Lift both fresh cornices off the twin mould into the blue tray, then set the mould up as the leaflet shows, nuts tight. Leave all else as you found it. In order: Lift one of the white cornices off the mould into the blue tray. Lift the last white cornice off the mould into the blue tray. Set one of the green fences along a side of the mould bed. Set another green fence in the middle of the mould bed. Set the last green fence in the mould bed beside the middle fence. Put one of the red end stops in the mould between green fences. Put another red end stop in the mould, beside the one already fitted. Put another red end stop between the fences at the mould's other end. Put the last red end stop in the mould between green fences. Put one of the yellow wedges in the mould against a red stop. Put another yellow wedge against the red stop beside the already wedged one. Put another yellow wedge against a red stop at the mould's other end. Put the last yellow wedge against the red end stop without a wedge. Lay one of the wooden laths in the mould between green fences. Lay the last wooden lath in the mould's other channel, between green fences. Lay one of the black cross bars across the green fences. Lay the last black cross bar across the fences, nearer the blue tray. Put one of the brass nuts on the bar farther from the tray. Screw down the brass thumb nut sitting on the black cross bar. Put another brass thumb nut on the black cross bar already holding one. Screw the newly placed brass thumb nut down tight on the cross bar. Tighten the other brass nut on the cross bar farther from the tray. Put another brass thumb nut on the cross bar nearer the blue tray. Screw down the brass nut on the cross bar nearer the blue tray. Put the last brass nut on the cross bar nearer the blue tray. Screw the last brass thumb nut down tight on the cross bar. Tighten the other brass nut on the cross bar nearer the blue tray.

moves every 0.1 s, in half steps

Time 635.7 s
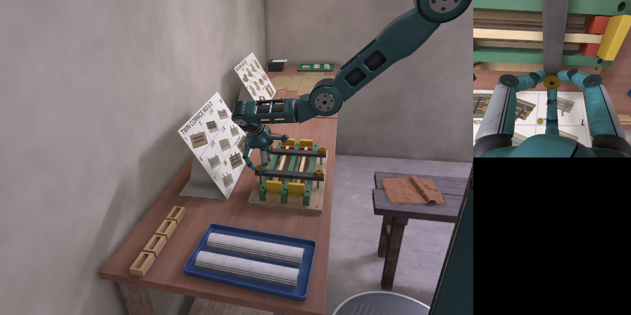C528 R509653515499600500431500427022t500480651i516509651m483510651e558579480

R502496499499572498500t500526485i470482477m531482477
R502496499500534500500t500520489i476485484m524485484
R502496499500508500500t500519490i477486485m523486485
Ri478486486m522486486
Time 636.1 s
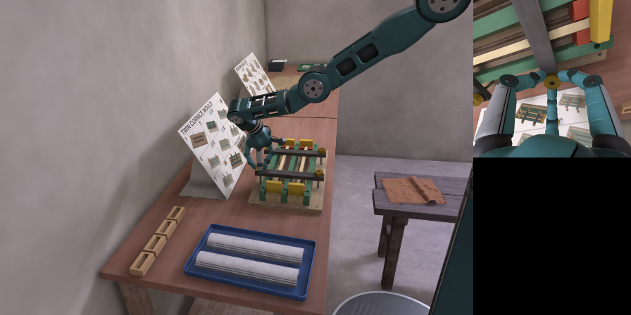C528 R509653515500600500411500454022t500480651i516510651m483510651e551570484

Rt500521489i476485483m525485483
Rt500524486i472483479m529483479
Rt500525485i470482477m530482477
Rt500527485i469481476m531481476
Ri469481476m531481476
Ri469481476m531481476
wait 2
Ri469481476m531481476
Ri469481476m531481476
Ri469481476m531481476
Rt500518491i478486486m522487486
R502496499500498500500t500504498i494496497m506497497
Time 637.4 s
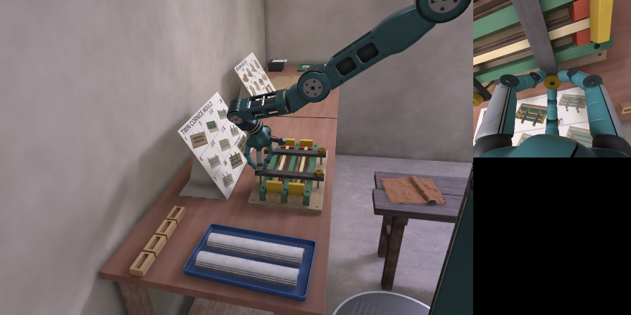C528 R509653515500600500411500453022t500480651i517510651m483510651e551570484

R502498499500494500500t500499500i501500500m499500500
R502498499500488500500t500499500
R502498499500472500500t500499500i501501500m499501500
R502500499500436500500t500498500i502501500m499501500
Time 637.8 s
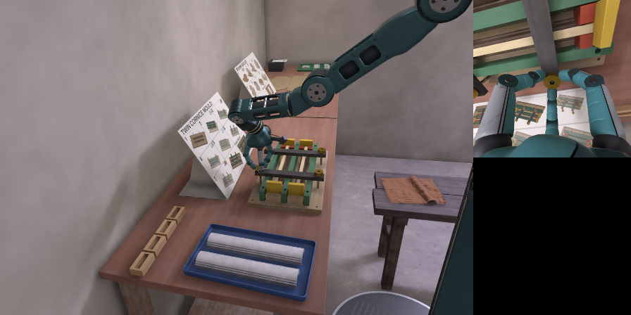C528 R509653515500600500420500441028t500478652i519511651m480511652e553573483

R502500499500406500500t500497499i503501499m498501499
R502500499501390502500
R500500500501388502500t500498500i502501500m498501500
R503500500500388500500t500498501i502501501m498501501
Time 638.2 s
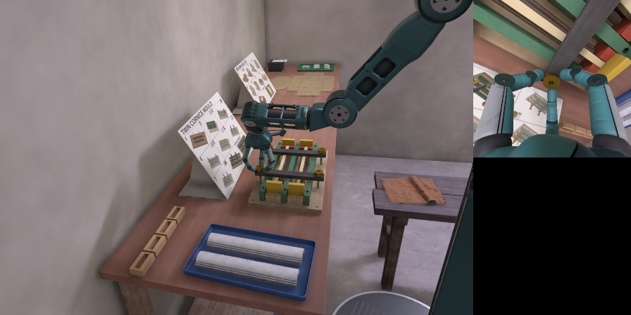C528 R509653514500600500484500401033t500475651i521512651m479512651e567587476

R501500502500388500500t500498501i502501501m498501501
R501500502500388500500t500498501i502501501m498501501
R501500502501402502500i502501501
R501498502501442502500
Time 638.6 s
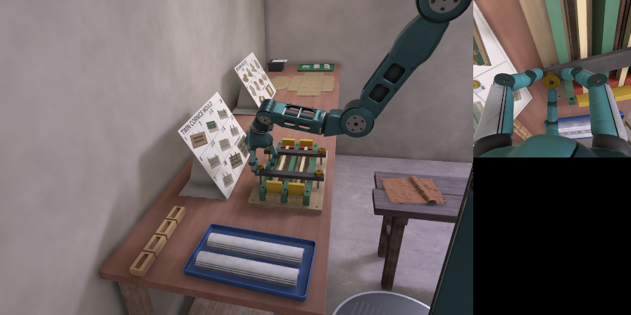C528 R510653515500600500553500415037t500473652i523513652m477513652e579594474

R500500500
hold
R500502500
R501500502500500500500
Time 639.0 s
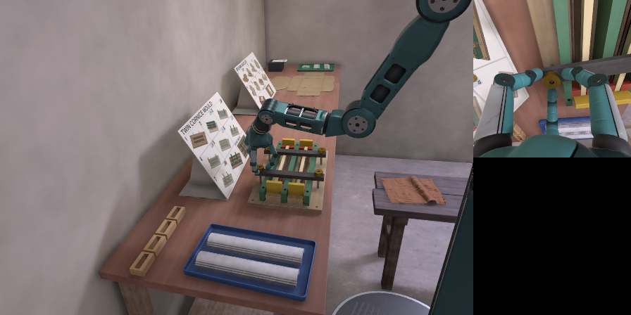C528 R509653515500600500556500417037t500473652i523514652m477513652e580595474

Rt500501500i499500500m501500500
Rt500506500i495497500m505497500
R500500500500502500500t500509500i493496500m507496500
R499500498500504500500t500509497i489493495m511494495
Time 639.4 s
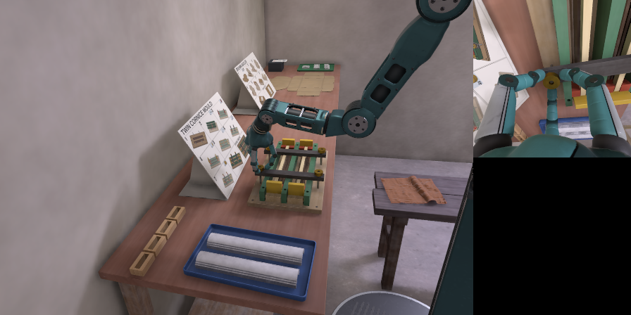C528 R510653515500600500556500417029t500478652i520512652m480512652e580595474

R499500498500506500500t500499500i499499500m500500501
R500500500500514500500t500503499i498499500m503498499
R500498500500524500500t500515494i485491493m517490492
R502500499500550500500t500526487i471483481m530482480
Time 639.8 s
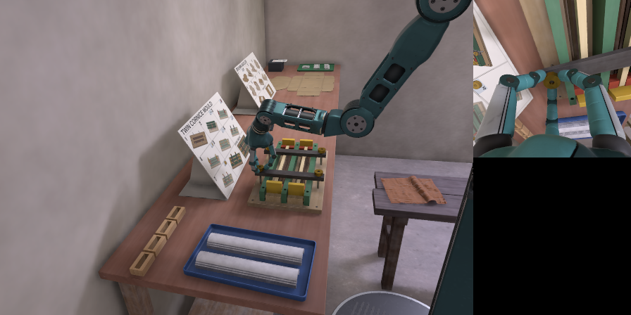C528 R509653515500600500547500412025t500479652i517510652m482511652e579595474

R502500499499580498500t500531482i466480473m536479472
R502500499499602498500t500530482m534480473
R502500499500608500500
R502500499502608499500t500528483
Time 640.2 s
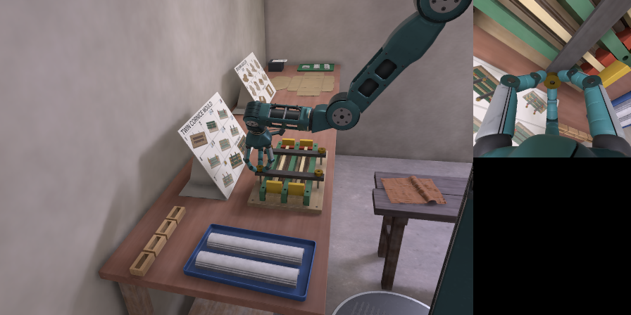C528 R509653515499600499484499401022t500481652i517510651m483510652e569589475

R502498499500608497500
R502498499499604498500
R502500499500598500500
R502498499500578500500t500526485i468481476m532482476
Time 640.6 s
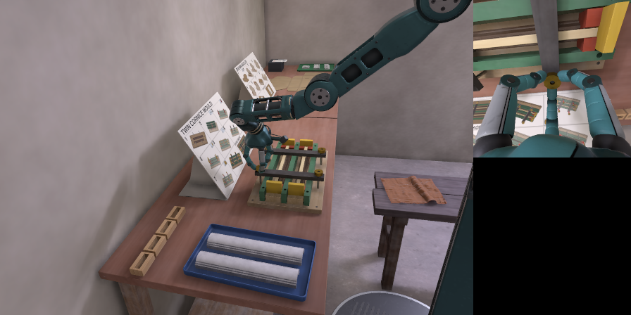C528 R509653515500600500422500438022t500481651i517510651m483510652e555576481

R502498499500542500500t500521489i474485482m525485483
Rt500520490i475485484m524486484
Rt500523488i472483480m528484481
R502498499500500500500t500526485i469482476m531482477
Rt500528483i466480473m534480473
